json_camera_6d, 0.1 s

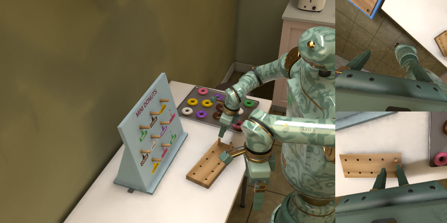R 235 88 1813, -17 74 66, 39 -56 73, 28. L 228 206 1126, 4 80 60, -1 -60 80, 110. Base. Camera 1279, -4 -80 -60
{"right": {"position": [0.235, 0.088, 1.813], "rotation": [-0.907, -0.376, 0.193, 0.388, -0.563, 0.729], "gripper": 0.028}, "left": {"position": [0.228, 0.206, 1.126], "rotation": [-0.999, 0.036, 0.011, -0.013, -0.596, 0.803], "gripper": 0.110}, "base": [0.000, 0.000, 0.000]}

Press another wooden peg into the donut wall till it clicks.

{"right": {"position": [0.264, 0.102, 1.813], "rotation": [-0.921, -0.255, 0.293, 0.388, -0.564, 0.729], "gripper": 0.028}, "left": {"position": [0.228, 0.206, 1.126], "rotation": [-0.999, 0.036, 0.011, -0.013, -0.596, 0.803], "gripper": 0.110}, "base": [0.000, 0.000, 0.000]}
